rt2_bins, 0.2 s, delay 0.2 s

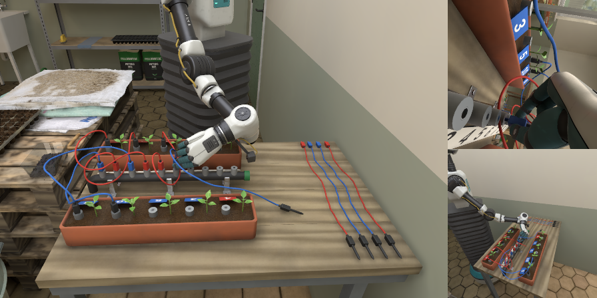R 397 -488 99, -76 -36 -54, 40 -91 4, 1, tips 16 36 124, 16 58 126, 6 45 62, -10 43 56, -22 42 51. Base. Camera 978 -890 586, -60 60 -53, 70 71 1

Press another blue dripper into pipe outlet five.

0 127 128 128 129 128 129 255 129 132 125 129 125 125 128 128 128 128 128 128 128 128 128 128 128 128
